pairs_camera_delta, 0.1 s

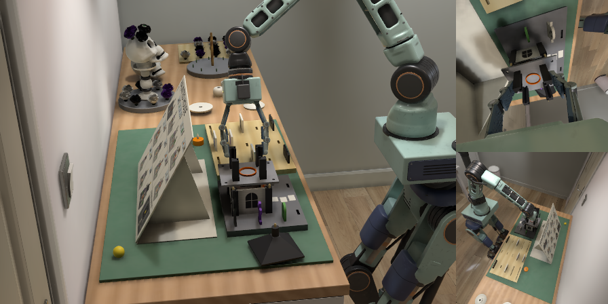R 46 -7 1754, 7 100 3, 99 -7 8, 85. Base. Camera 918, -4 -90 -43

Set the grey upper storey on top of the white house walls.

position x=+1 y=-1 z=-1 rotation rx=-0.1 ry=+0.3 rz=-0.1 grip=-11 | base forward=+0 left=+0 turn_left=+0.0
